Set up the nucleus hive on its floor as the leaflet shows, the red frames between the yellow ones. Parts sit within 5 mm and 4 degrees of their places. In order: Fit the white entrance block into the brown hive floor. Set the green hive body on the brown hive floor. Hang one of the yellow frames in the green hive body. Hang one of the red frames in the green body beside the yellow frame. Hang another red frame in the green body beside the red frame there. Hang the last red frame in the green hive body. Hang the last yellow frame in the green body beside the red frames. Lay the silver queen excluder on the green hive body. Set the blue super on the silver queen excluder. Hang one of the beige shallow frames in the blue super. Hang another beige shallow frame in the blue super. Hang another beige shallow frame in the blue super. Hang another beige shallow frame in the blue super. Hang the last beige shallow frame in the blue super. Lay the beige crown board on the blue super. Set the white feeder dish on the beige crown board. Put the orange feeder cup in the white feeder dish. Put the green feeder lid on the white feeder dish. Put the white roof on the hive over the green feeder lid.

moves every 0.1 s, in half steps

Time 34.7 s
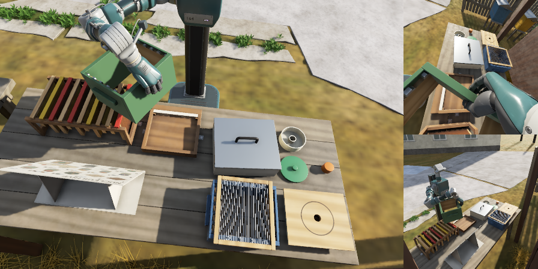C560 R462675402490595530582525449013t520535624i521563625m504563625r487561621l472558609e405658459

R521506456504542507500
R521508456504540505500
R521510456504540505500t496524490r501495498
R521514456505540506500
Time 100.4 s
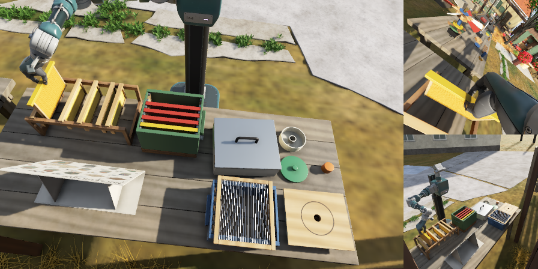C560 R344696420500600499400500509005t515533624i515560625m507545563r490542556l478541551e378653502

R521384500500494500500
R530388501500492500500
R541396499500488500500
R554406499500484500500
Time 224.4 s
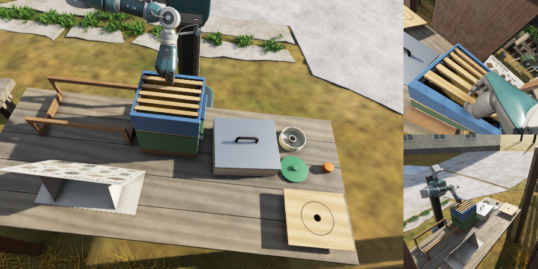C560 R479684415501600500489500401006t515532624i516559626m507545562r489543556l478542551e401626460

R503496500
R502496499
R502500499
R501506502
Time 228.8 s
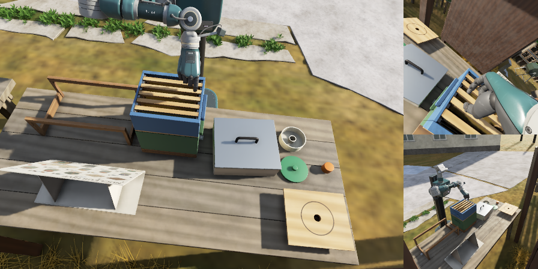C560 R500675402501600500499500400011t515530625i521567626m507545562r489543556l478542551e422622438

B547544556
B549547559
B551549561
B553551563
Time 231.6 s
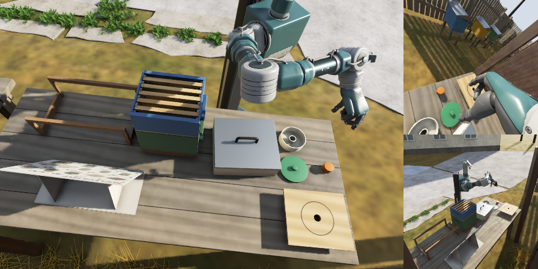C560 R634675370500600501550500413064t515501626i523596627m505564617r490541560l478540553e543622362

Rt500482496m501551519r500499507l501498506
Rm501528503
Rm501512500r500500502l500499504
Rt501503501i497501500m498504500l500500502
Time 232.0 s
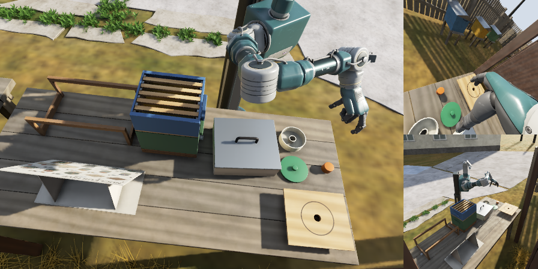C560 R634675370500600501550500413096t515488623i524606624m506605625r490540565l479539559e543622362

Rt503517502i499516493m498516497r500500501l500500501
Ri501512494m498517495
Rt503515500i502507496m500516495
Rt501507499i502507496m500511497
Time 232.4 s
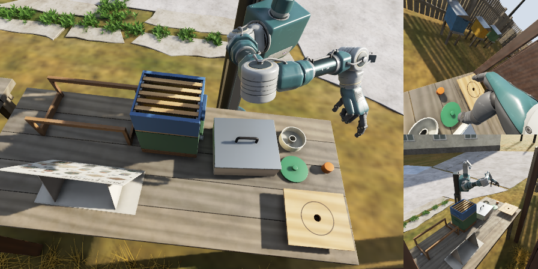C560 R634675370500600501550500413096t518507625i524614621m504623621r490540566l478539559e543622362

hold
Rm500506499
Ri501507495m500503499
Ri501507495
Ri501507495
Ri501507495
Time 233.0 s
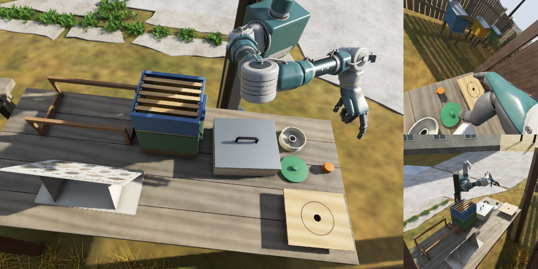C560 R634675370500600501550500413096t518509625i525624615m504630619r490540566l478539559e543622362

Ri501507495
Ri501507495
Ri500507495
Ri500506494
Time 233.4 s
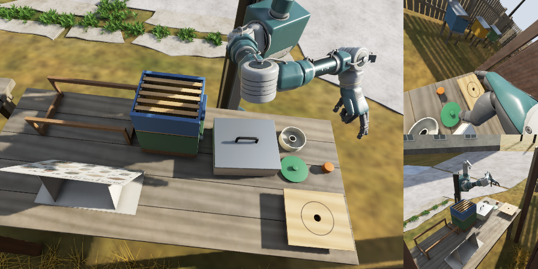C560 R634675370500600501550500413096t518509625i526631610m504630619r490540566l478539559e543622362

Ri500506494
Ri501507493
Ri501509491
hold
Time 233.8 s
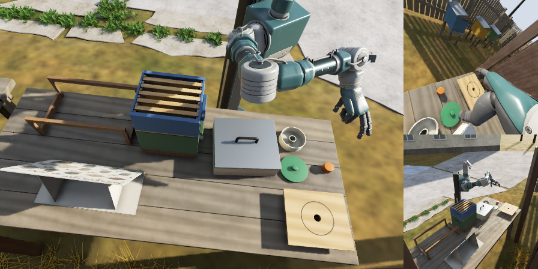C560 R634675370500600501550500413096t518509625i526640601m504630619r490540566l478539559e543622362

hold
R499516483500504500500i500501498
R495534457500508500500i500501498
R494558427501512502500
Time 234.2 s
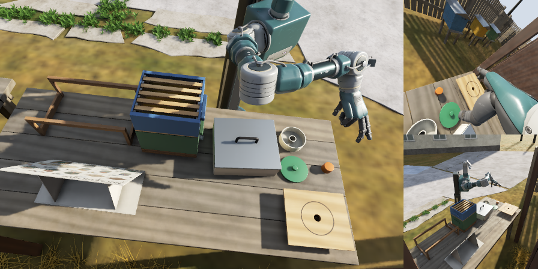C560 R634677367500600501548501412096t518509625i527643598m504630619r490540566l478539559e542625361

R494570409501514502500i501504495
R493580399500516500500e489548483
R492582397500518500500e494544487
R492582397502518499500i500500499
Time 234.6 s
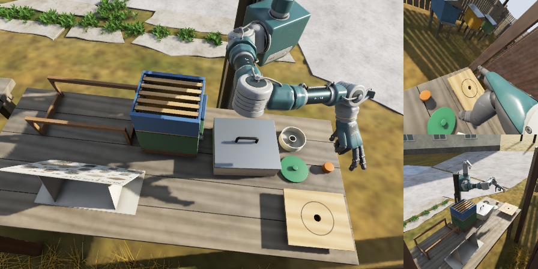C560 R633693345500600502538502407096t518509625i527646594m504630619r490540566l478539559e541634357

R494582396502518499500
R492580394500518500500
R494580396500518500500i500502497
R494580396500518500500e528546493
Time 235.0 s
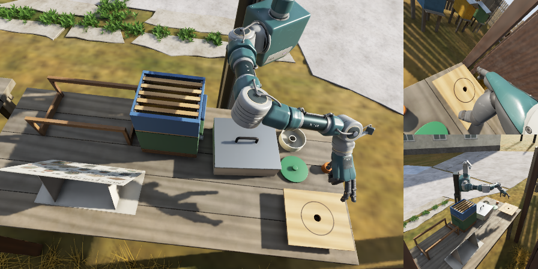C560 R631710323500600504526504403096t518509625i527642598m504630619r490540566l478539559e543644355

R494582396500518500500i500504495e537544495
R495580395500518500500
R494582396500518500500i500503497
R495580400499518498500i501500500
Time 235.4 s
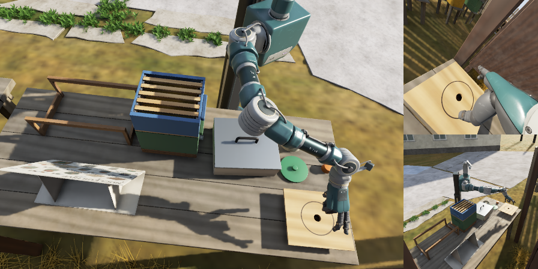C560 R630727301500600506513506401096t518509625i527646594m504630619r490540566l478539559e551655354

R497576409499516498500i500498502
R497568437497510500500i500498502
R500554469497506500500
R502530490
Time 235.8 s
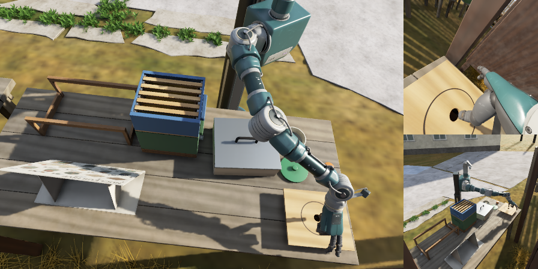C560 R629742287501600505505505400096t518509625i527644597m504630619r490540566l478539559e561666356

hold
hold
R501498504
hold
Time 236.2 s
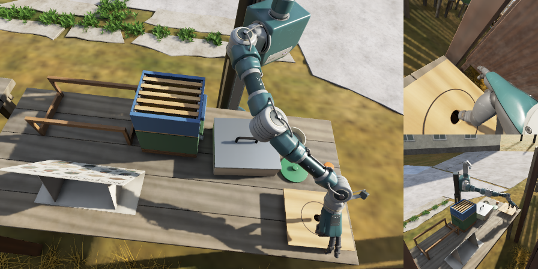C560 R629743287501600505505505400096t518509625i527644596m504630619r490540566l478539559e562667356

hold
R501514504
R499530506
R499538506
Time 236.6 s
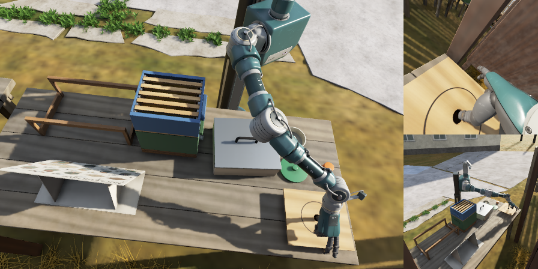C560 R629747287501600505505505400096t518509625i527644596m504630619r490540566l478539559e563669357

R500530503e516516507
R501516504500500500500
hold
R500498503
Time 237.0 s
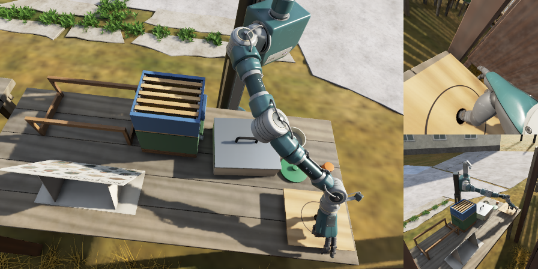C560 R629751287501600505505505400096t518509625i527644596m504630619r490540566l478539559e564671358

hold
hold
hold
Rt503522500m500486505
Rm500481507
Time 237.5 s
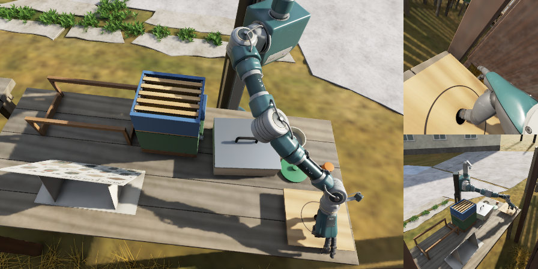C560 R629751287501600505505505400096t519516625i527644596m504624622r490540566l478539559e565671358

Rt503522499m500481506
Rt503527496m500481506
Rt503529495m500481506
hold
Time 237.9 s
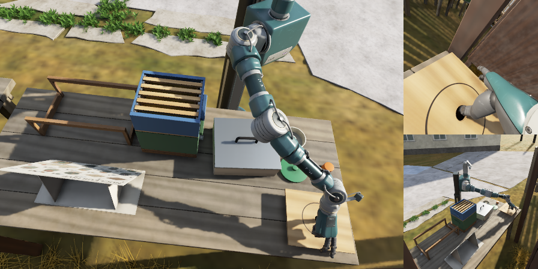C560 R629751287501600505505505400096t522521627i527644596m503625621r490540566l478539559e565671358

Rt501527494m501479506
Rt499525494
Rt498524495
hold
hold
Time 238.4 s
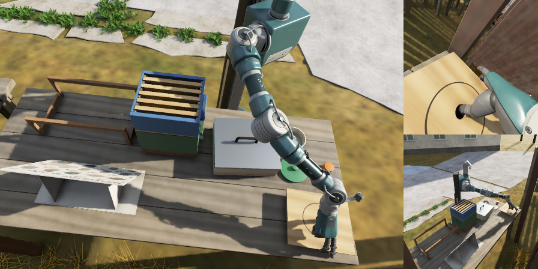C560 R629751287501600506505506400096t523522627i527644596m502626621r490540566l478539559e565671358

hold
R501476504
R500450503
R500420500
R498400501
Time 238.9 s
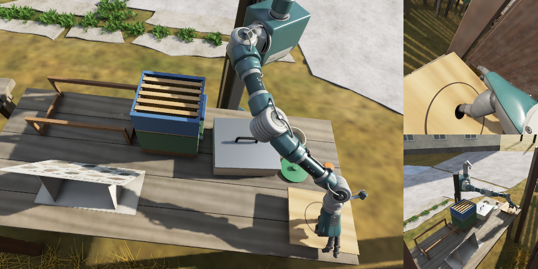C560 R629743287501600505505505400096t523522627i527644596m501626621r490540566l478539559e562667356

R501388504e481444493
R501388504e486444496
R501390504e493446498
R501390502e496450501
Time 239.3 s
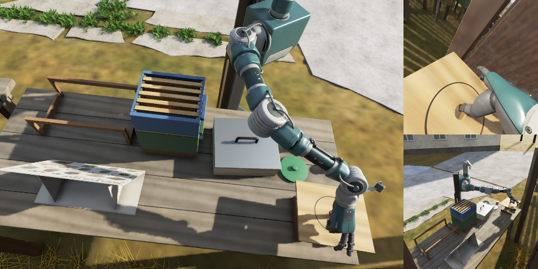C560 R629720287501600504505504400096t523522627i527644596m501626621r490540566l478539559e558655355

R500392503e497454503
R500390503e501452504
R500390503
R500390503
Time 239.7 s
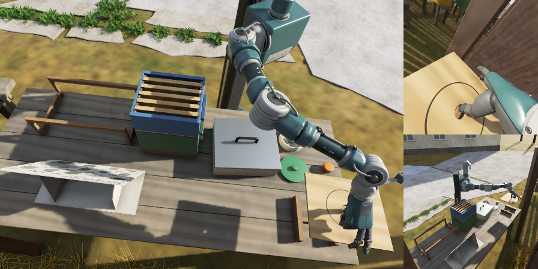C560 R629699287501600505505505400096t523522627i527644596m501626621r490540566l478539559e556644356

R501394504
R501400504
R501418504
R500440503
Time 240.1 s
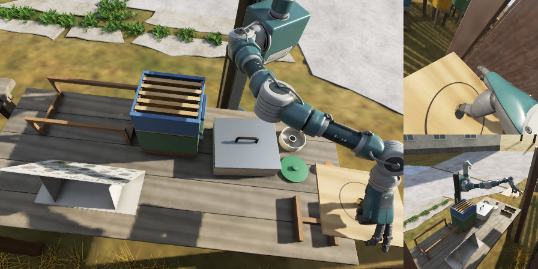C560 R629679287501600505505505400096t523522627i527644596m501626621r490540566l478539559e558637358

R500468503e511486507
hold
hold
hold
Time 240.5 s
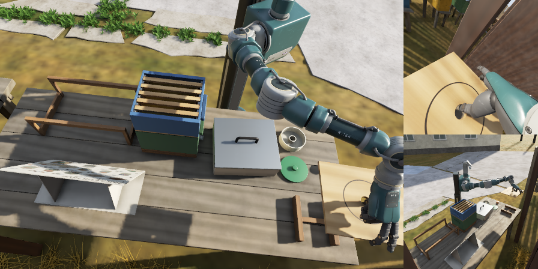C560 R629676287501600505505505400096t523522627i527644596m501626621r490540566l478539559e559635358

B498500497
R501496504502500499500 B493502488
B484505474
B476509459
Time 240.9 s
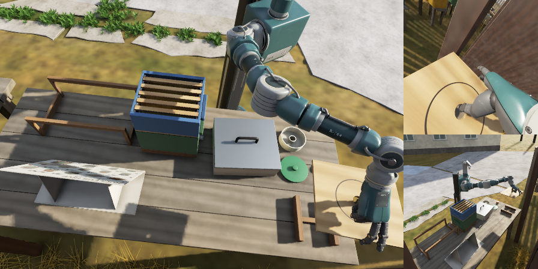C560 R620676288501600506501506400096t523522627i527644596m501626621r490540566l478539559e554635362

B468512447
B463514437
B458516429
B456518423
